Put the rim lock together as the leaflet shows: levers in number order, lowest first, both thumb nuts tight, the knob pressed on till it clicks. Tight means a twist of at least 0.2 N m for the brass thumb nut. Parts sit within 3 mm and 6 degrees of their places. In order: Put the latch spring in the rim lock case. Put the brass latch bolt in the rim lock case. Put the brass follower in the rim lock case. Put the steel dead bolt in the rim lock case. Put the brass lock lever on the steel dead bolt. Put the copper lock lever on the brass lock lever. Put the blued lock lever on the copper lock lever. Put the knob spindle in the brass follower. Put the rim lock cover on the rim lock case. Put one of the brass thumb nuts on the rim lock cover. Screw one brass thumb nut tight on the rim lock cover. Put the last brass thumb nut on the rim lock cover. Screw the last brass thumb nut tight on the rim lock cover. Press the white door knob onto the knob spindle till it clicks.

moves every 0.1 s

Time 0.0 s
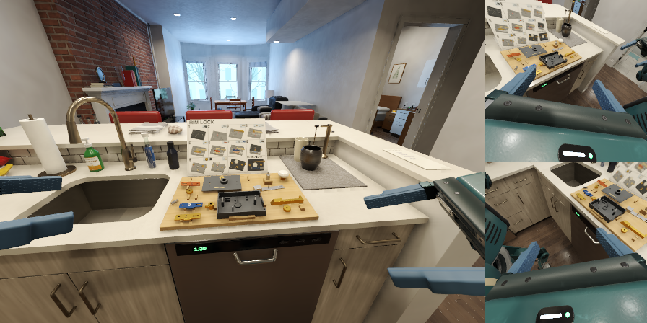C524 R542552295422552534532488594110e617589258 L440539297564534569573500432110e366578230

hold
B504499499
B515495498
B530490496
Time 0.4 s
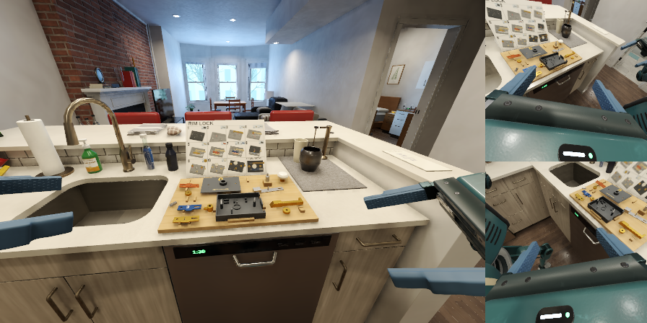C524 R542552295422552534532487594110e617589257 L440539297564534569573500432110e366578229

B543486495
B551484494
B554483493
B552483493
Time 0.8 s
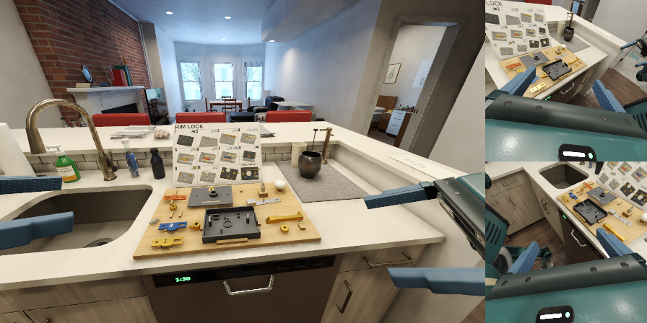C524 R542552295422552534532488594110e617589258 L440539297564534569573500432110e366578230

B546485494
B536488495
B522492497
B508497499
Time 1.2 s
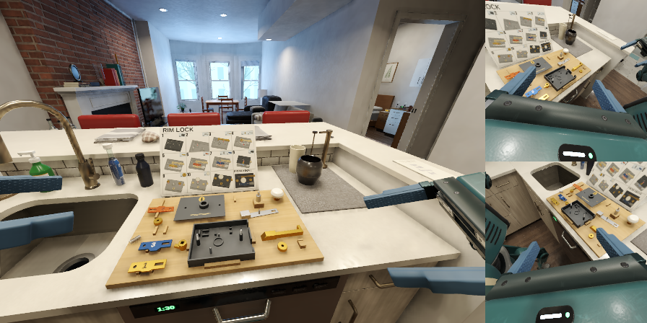C524 R542552295422552534532488594110e617589257 L440539296564534569573499432110e365578229

hold
hold
hold
hold
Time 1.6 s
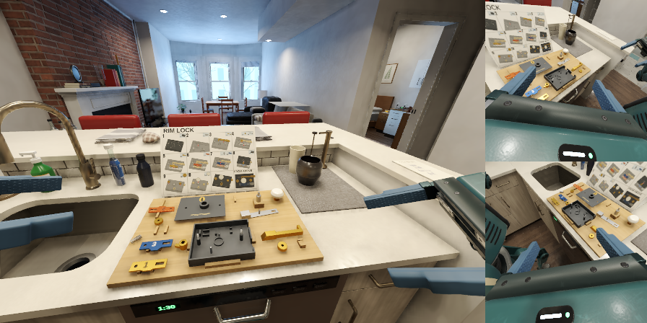C524 R542552295422552534532488594110e617589258 L440539297564534569573500432110e366578230

hold
hold
R498504511500501500460 L497508507498500501460
R496510524499502500460 L494518516496499503460
R493516535498504499460 L490527525495498505460
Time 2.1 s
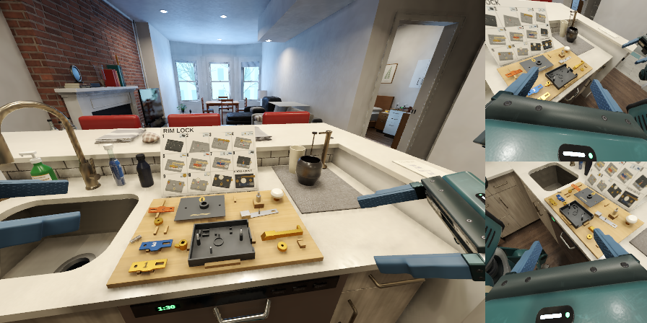C524 R541554300422552535534488593096e617589258 L438543300563537568574499432097e366578229

R490520543498507499460 L487533530494498506460
R489522546497511499460 L486536533493498506460
R488523546496515498460 L486537534492498506460
R489522541496517498460e508474511 L485537534493498506460e497488508
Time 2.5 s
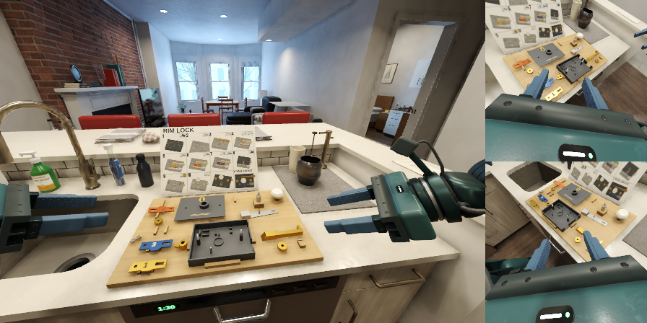C524 R536564319429556543547492588060e621580260 L433558314558550565575499434061e364573229

R490521535496518498466e502481516 L484538534493497507465e500498517
R491519530495518499500e495492523 L485538534493497507500e505507523
R492517527495518499500 L485537534492497506500
R491516524495518498500 L485537534492498506500
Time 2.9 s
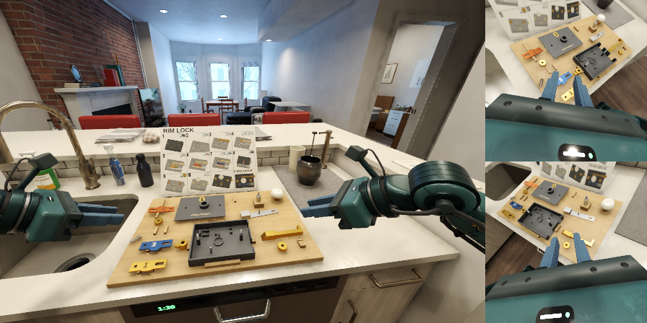C524 R532572332443562555568497573026e619577269 L427575329550562560578499437026e366576238

R491516522495518498500 L485537533493498506500
R492516521495518498500 L486537531493498506500
R492515519495518498500 L488536528494498506500
R492515519495518498500 L492531519496498504500
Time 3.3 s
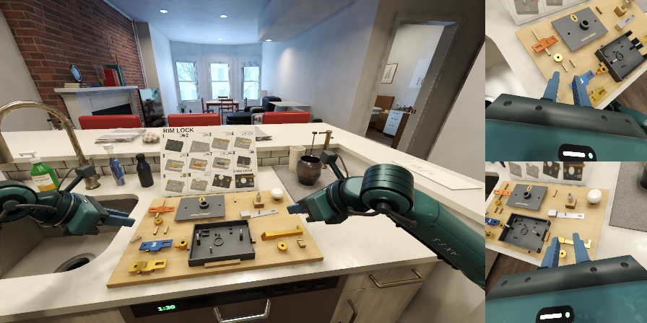C524 R528579341461568562585500553026e608582283 L421591342543572554579500439026e371581249

R492515519495517498500 L496525510498499502500
R492515518495516498500 L498518504
R492514517496516499500 L499511501
R494511513497513499500 L499507500
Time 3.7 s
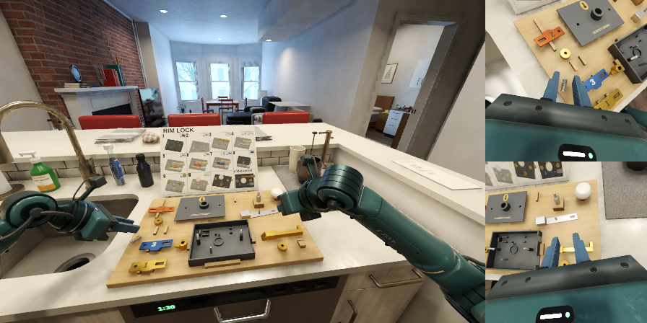C524 R525585349477573564594500533026e596586293 L420599345541574553579500439026e372584249

R496508509497509499500 L500504500
hold
hold
hold
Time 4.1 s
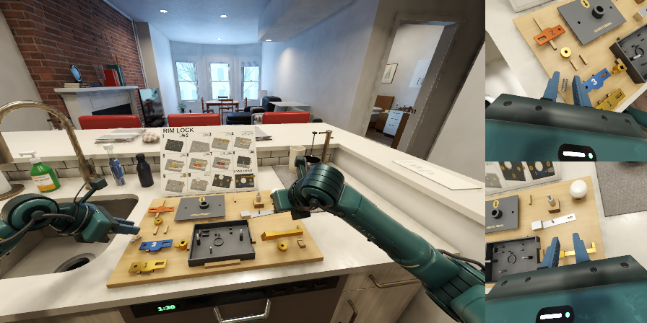C524 R523588352485575564597500522026e592587295 L420601345541574553579500439026e372584249

R500500500
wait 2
L504509503
L507519506
L507521506
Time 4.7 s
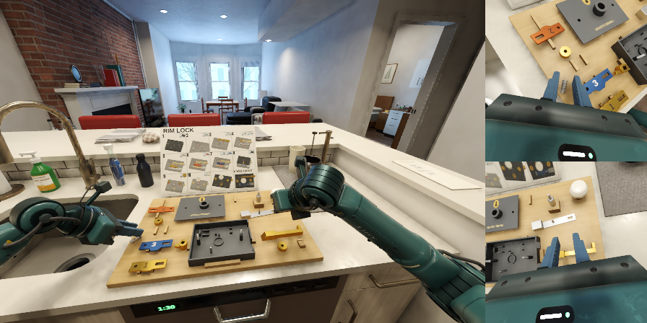C524 R523588352485575564597500523026e592587295 L422605346541574553579500439026e374586249

L504516504500500501500
L502509502
hold
hold
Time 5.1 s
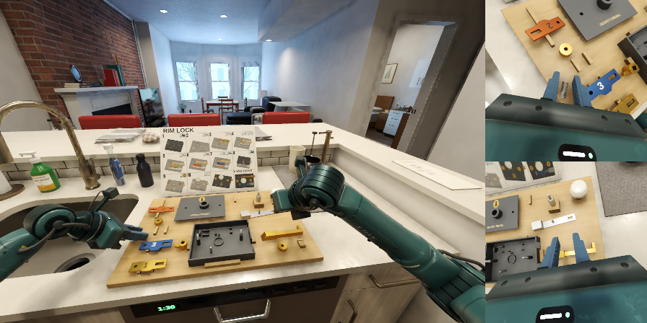C524 R523588352485575564597500523026e592587295 L423609347540574553579501439026e375588250

hold
R501500500500505500500e499495504 L500500499500500500474
R502500500500510500500e499489507 L500498500
R502499501500512500500e498486509 L500489500
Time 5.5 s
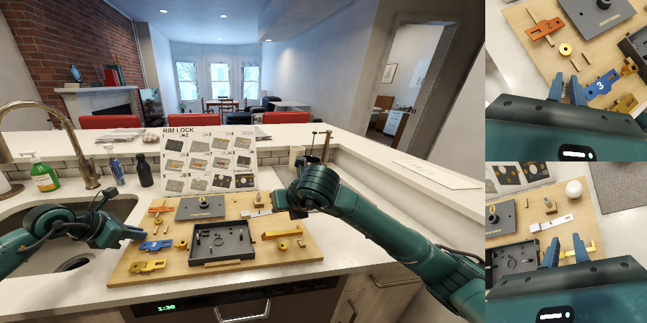C524 R524588352491575565599500513026e592585297 L423608347540575553579501439012e375588250

R502500500500512500500e497487509 L504479500500502499500
R502500499500514500500e494488510 L515477500500507500500
R502500499500517500500e491487512 L528481501500512500500
R503500500500518500500e489488512 L536488502499515500500
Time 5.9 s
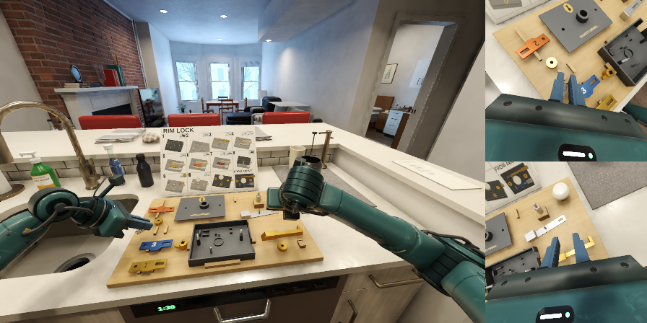C524 R525588352506575565599500490026e589579301 L431599347547574548571500430011e376586256

R503500500500518500500e487488512 L539494501499517500500
R503500499500518500500e487486512 L540496501500517500500
R502500498500518500500e491480512 L540497501500517499500
R502500498500518500500e494466513 L540497501500517499500
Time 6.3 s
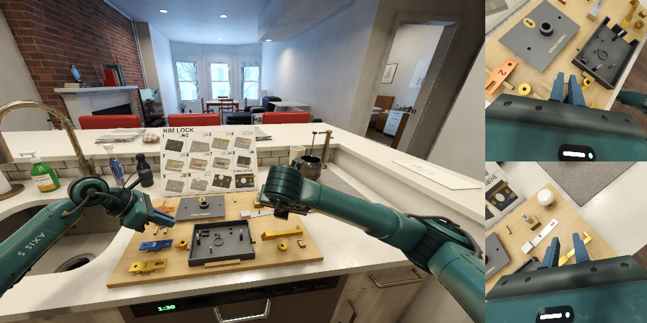C524 R526588352524575561593500463026e584572307 L449597348558574533550500414011e384587267

R503500499500518500500e495459512 L540497501500517500500
R503499499500518500500e493460510 L540497500500517500500
R502499498500518501500e488462509 L539497500500517500500
R502500497500518501500e488467508 L537499501500517500500
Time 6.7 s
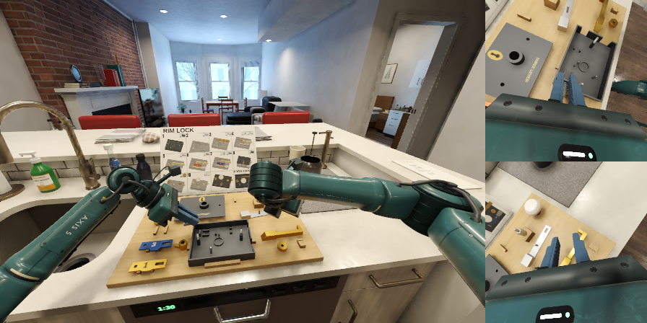C524 R528588351540575552579500439026e581554311 L466596348564575517526500403011e394586278

R502500497500519500500e486472506 L535502500500516499500e515498512
R502499497500519500500e485475505 L526508500500511499500e519501511
R501500497500518500500e485479503 L515515501500506500500e515508505
R501500498500517501500e486481502 L507515501e507507500
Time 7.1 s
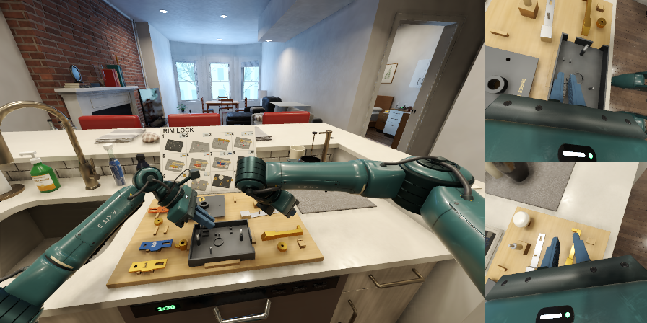C524 R529589350553575539559500419026e574544313 L476601348566574507512500401011e402587284

R501500498500516501500e486485502 L501511500500501500500
R501500497500514500500e488486501 L500507499
R501500497499512500500e491487500 L500505500
R501500498499510500500e491488500
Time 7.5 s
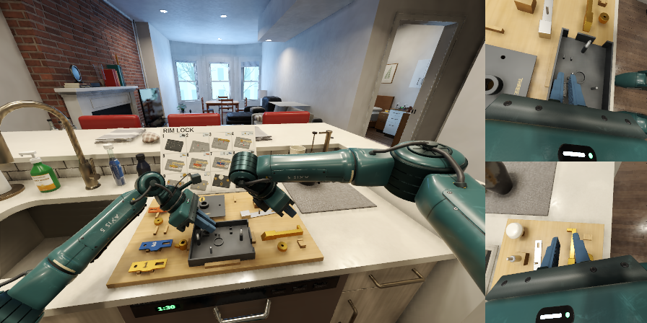C524 R529589349560575527541500409026e569537314 L476604348567574507511499401011e403589283

R500500499500509500500e491490500
R500500499500506500500
hold
R500500500
hold
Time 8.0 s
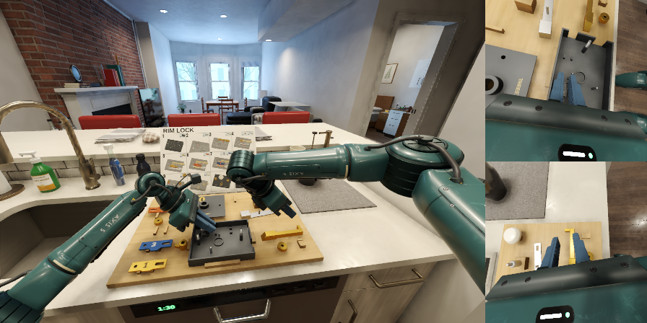C524 R529589348562575523535500406026e566535314 L476603348567574507511500401011e403589283

hold
L500504501501500501500
L500507501
L499509501
L498508500
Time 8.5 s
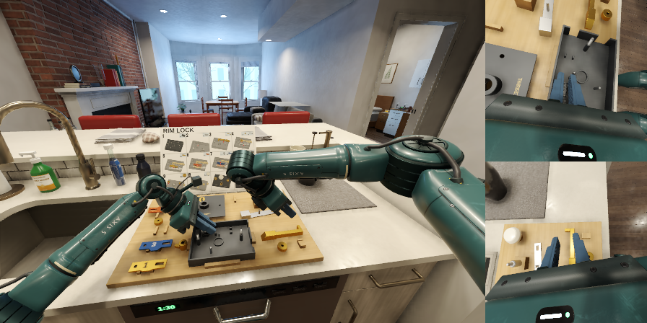C524 R529589348562575523535500406026e566535314 L476606348566575508511501401011e403589282

L499505500
hold
hold
L500500500500500500510
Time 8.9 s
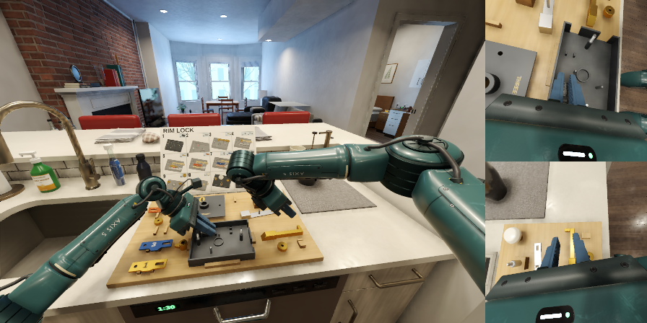C524 R529589348562575523535500406026e566535314 L476607348566575508511501401011e403590282

L500500500500500500507
hold
hold
L500498500
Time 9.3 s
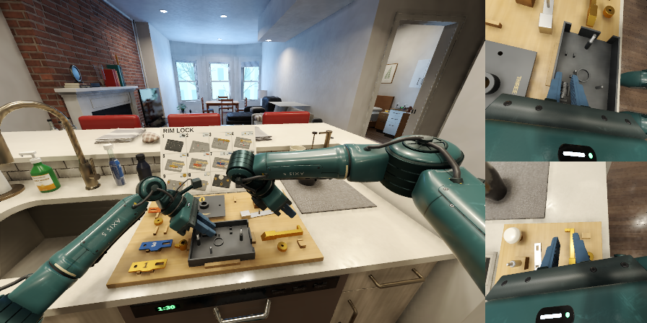C524 R529589348562575523535500406026e566535314 L476607348566575508511501401018e403590282

L500489500
R499501500 L499479499
R496504499500503500500e493495500 L493473494500497500500
R492509497500507500500e485493501 L485472489500493501500
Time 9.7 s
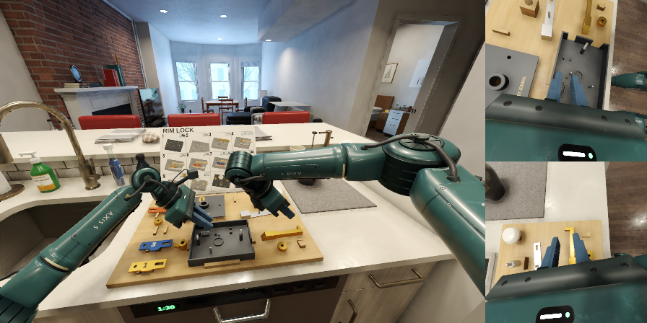C524 R528590348562575520532500405026e565534314 L473598346565575510514501401018e401587283

R487512496500509500500e479496502 L475479481499489501500
R486514496500510501500e477498502 L467487475498485501500
R488513497500509501500e482499501 L463492472497483501500
R491510498501507500500e485501501 L462492472498483501500
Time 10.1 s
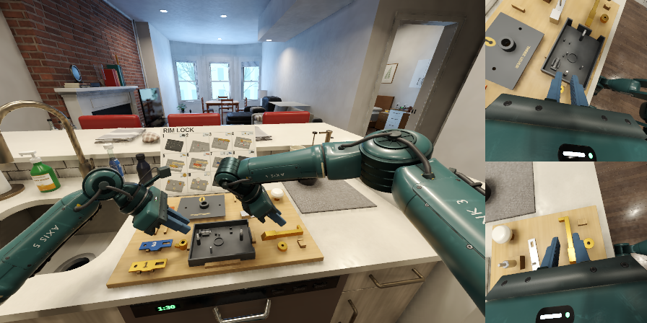C524 R523595347564576512519500402026e556533315 L461592337561576521534499406018e388586272

R495509499e489501501 L462492472498483502500
R498508499500501500500e495499500 L462492472498483502500
R500505500e497496499 L463492472498484501500
R500503500e497495499 L466493474498485501500
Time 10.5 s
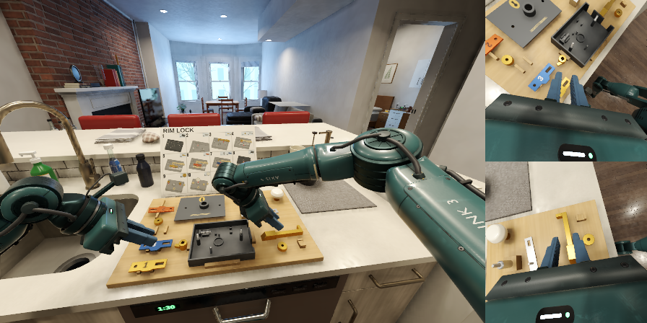C524 R522598346565575511516500401026e553533315 L444589325552578534557498418018e374582255

Re498496499 L473495480498488501500
L482496486498492501500
L491498493499496501500
hold
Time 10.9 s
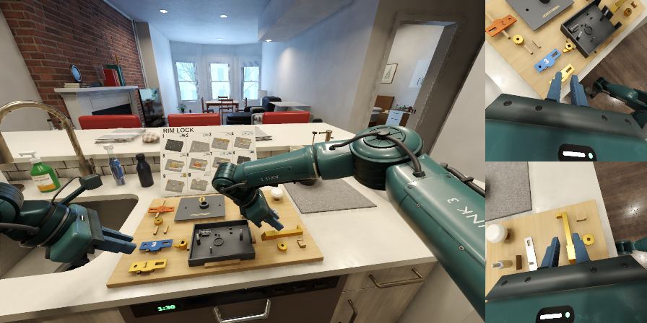C524 R522599346565575511516500401026e552531315 L436587319546579539567497426018e368577245

L499501500
hold
L500500500
hold
R501502500
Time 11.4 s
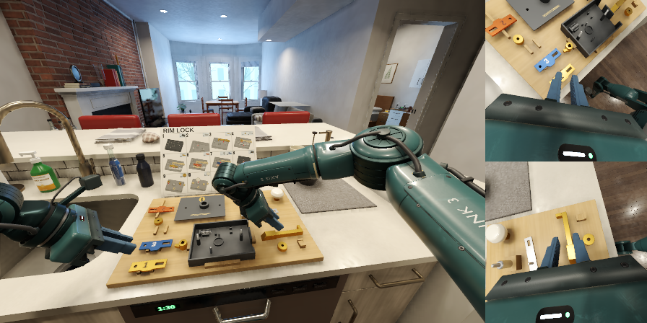C524 R522599346565575511516500401026e553531315 L436587319546580539567497426018e368577244

R504507500e500499500
R507513500499499500500e500496499
R507515500499499501500e502499500
R507516500
